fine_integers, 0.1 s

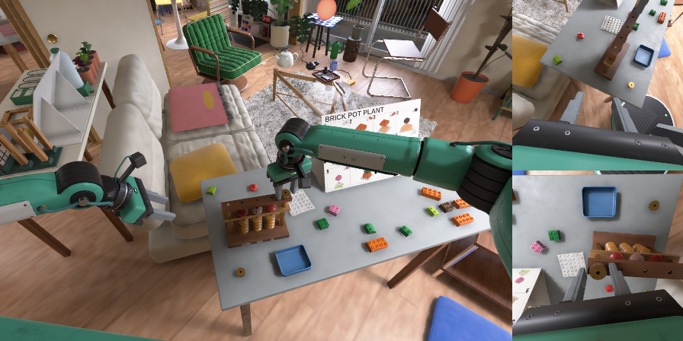R 597 -20 963, 0 0 -100, -54 84 0, 39. L 469 285 1011, 36 -45 -82, -78 -62 0, 49. Base. Head 7 47. Camera 134 12 1550, 67 8 -73, 12 -99 0
59731,-2031,96272,8779,-30132,-25,3913,46922,28536,101109,24950,-12043,7939,4910,0,0,0,1215,8219

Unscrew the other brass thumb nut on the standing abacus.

59661,-2056,96275,8249,-30269,-16,3913,46912,28545,101109,24950,-12042,7939,4910,-3,-1,3,1190,8227
